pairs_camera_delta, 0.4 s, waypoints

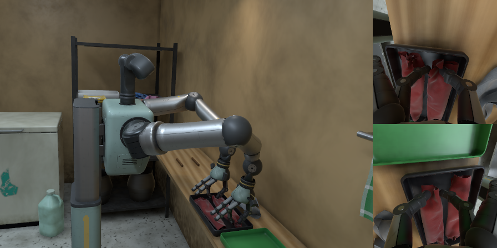R 201 387 1275, -24 96 17, -92 -17 -35, 15, tips 0 -17 145, 23 103 129, 0 16 147, -23 101 130. L 131 336 1479, -24 96 16, 92 17 34, 16, tips 0 18 145, 23 -102 130, 0 -16 147, -23 -103 129. Base. Camera 691, 6 -97 -23

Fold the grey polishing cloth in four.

R: position x=-1 y=+0 z=-1 grip=+6 thumb thumb_x=+0 thumb_y=-3 thumb_z=+0 index index_x=+0 index_y=+0 index_z=+1 middle middle_x=+0 middle_y=+3 middle_z=+0 ring ring_x=+0 ring_y=+1 ring_z=-1 | L: position x=-1 y=-1 z=+0 grip=+6 thumb thumb_x=+0 thumb_y=+3 thumb_z=+0 index index_x=+0 index_y=+0 index_z=+0 middle middle_x=+0 middle_y=-4 middle_z=+0 ring ring_x=+0 ring_y=+0 ring_z=+0 | base forward=+0 left=+0 turn_left=+0.0
